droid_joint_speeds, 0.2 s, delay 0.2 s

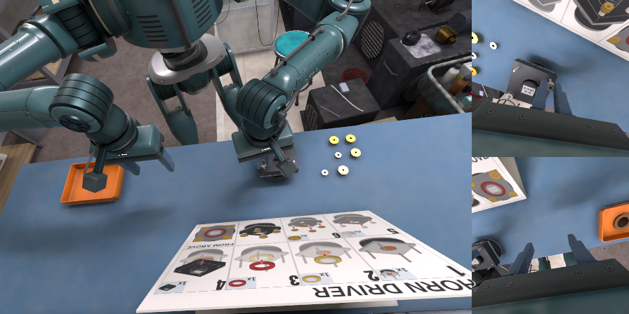R joints 103 47 -92 109 -79 95 -97, 426 -189 164, 0 -1 -100, -36 -93 1, 68. L joints 84 16 -79 82 84 -98 54, 497 39 100, -1 0 -100, -19 -98 0, 15. Torso joints 380. Base. Camera 705 -56 587, -45 8 -89, 41 90 -13

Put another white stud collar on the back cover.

[0.00, 0.00, 0.00, 0.00, 0.00, 0.00, 0.00, 0.38, -0.04, 0.00, -0.02, 0.00, -0.04, 0.04, -0.01, 0.92, 0.000, 0.000, 0.000, 0.00]
